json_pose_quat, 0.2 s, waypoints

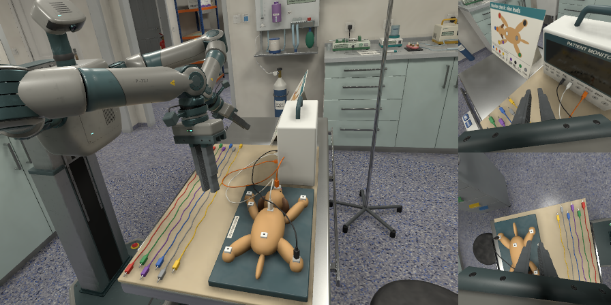R 636 -274 231, 13 -14 -98, -93 33 -17, 18. L 590 279 167, 46 54 -71, 76 -65 0, 18. Base. Camera 899 -871 641, -29 85 -44, 96 27 -10
{"right": {"position": [0.636, -0.274, 0.231], "rotation": [0.014, -0.573, 0.814, -0.095], "gripper": 0.018}, "left": {"position": [0.590, 0.279, 0.167], "rotation": [0.160, -0.838, -0.388, -0.349], "gripper": 0.018}, "base": [0.000, 0.000, 0.000]}

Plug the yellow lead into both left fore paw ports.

{"right": {"position": [0.583, -0.245, 0.222], "rotation": [-0.062, -0.603, 0.782, -0.142]}, "left": {"position": [0.563, 0.289, 0.154], "rotation": [0.190, -0.801, -0.459, -0.334]}}
